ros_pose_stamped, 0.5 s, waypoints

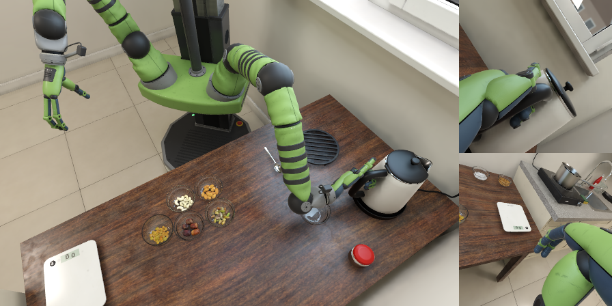R 539 -181 304, 0 0 -100, 100 0 0, 118, tips 15 -28 141, 23 110 144, 6 110 144. L 510 808 157, 9 100 0, 100 -9 0, 0, tips 60 -118 89, 21 -47 90, 5 -47 94. Camera 971 483 915, -53 -18 -83, -27 96 -4
right_pose: {position: {x: 0.5387, y: -0.1807, z: 0.3044}, orientation: {x: -0.707, y: -0.707, z: 0.001, w: 0.000}}
right_gripper: {position: 0.1181}
right_thumb: {thumb_x: 0.0151, thumb_y: -0.0277, thumb_z: 0.1408}
right_index: {index_x: 0.0232, index_y: 0.1102, index_z: 0.1438}
right_middle: {middle_x: 0.0062, middle_y: 0.1104, middle_z: 0.1438}
left_pose: {position: {x: 0.5099, y: 0.8085, z: 0.1570}, orientation: {x: -0.522, y: -0.478, z: -0.522, w: 0.477}}
left_gripper: {position: 0.0000}
left_thumb: {thumb_x: 0.0596, thumb_y: -0.1176, thumb_z: 0.0886}
left_index: {index_x: 0.0215, index_y: -0.0470, index_z: 0.0902}
left_middle: {middle_x: 0.0049, middle_y: -0.0469, middle_z: 0.0938}

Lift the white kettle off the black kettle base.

right_pose: {position: {x: 0.5387, y: -0.1808, z: 0.3044}, orientation: {x: -0.707, y: -0.707, z: 0.001, w: 0.000}}
left_pose: {position: {x: 0.5086, y: 0.8094, z: 0.1566}, orientation: {x: -0.522, y: -0.478, z: -0.522, w: 0.477}}
left_thumb: {thumb_x: 0.0604, thumb_y: -0.1178, thumb_z: 0.0884}
left_index: {index_x: 0.0215, index_y: -0.0440, index_z: 0.0791}
left_middle: {middle_x: 0.0050, middle_y: -0.0439, middle_z: 0.0821}
